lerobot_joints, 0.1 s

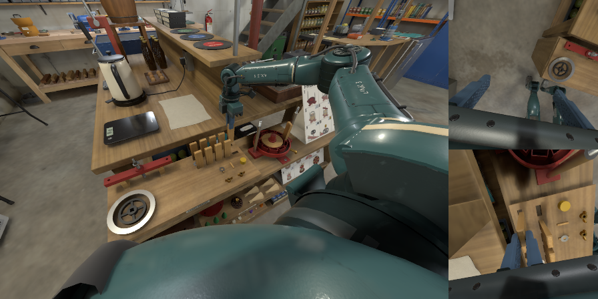R joints 101 56 -114 82 -81 76 -58, 514 -372 156, 0 0 -100, -99 13 0, 11. L joints 132 49 -115 80 -65 103 -152, 482 332 408, 0 0 -100, 0 -100 0, 110. Torso joints 367. Base. Head -35 46. Camera 95 -46 555, 56 -40 -72, -58 -82 0
{"right_j1.pos": 101.4, "right_j2.pos": 55.5, "right_j3.pos": -114.1, "right_j4.pos": 82.2, "right_j5.pos": -81.5, "right_j6.pos": 76.3, "right_j7.pos": -58.5, "right_grip.pos": 10, "left_j1.pos": 132.3, "left_j2.pos": 49.0, "left_j3.pos": -115.1, "left_j4.pos": 79.9, "left_j5.pos": -65.2, "left_j6.pos": 102.8, "left_j7.pos": -152.3, "left_grip.pos": 100, "t1.pos": 366.8, "forward.pos": 0.0, "left.pos": 0.0, "turn_left.pos": 0.0, "pan.pos": -35.2, "tilt.pos": 46.3}

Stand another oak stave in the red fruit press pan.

{"right_j1.pos": 107.1, "right_j2.pos": 60.8, "right_j3.pos": -116.1, "right_j4.pos": 88.4, "right_j5.pos": -81.4, "right_j6.pos": 79.1, "right_j7.pos": -56.1, "right_grip.pos": 0, "left_j1.pos": 132.4, "left_j2.pos": 48.9, "left_j3.pos": -115.0, "left_j4.pos": 79.8, "left_j5.pos": -65.2, "left_j6.pos": 102.9, "left_j7.pos": -152.2, "left_grip.pos": 100, "t1.pos": 366.2, "forward.pos": -0.3, "left.pos": -0.2, "turn_left.pos": 0.0, "pan.pos": -35.2, "tilt.pos": 46.3}
